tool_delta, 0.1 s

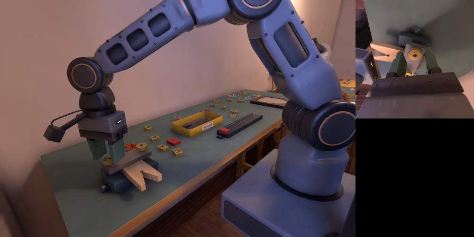R -179 228 388, 1 100 -1, -93 1 36, 44. Base. Camera 316, -2 35 94, 100 5 0

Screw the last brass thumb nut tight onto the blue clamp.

R499493462500515500540 B500500500
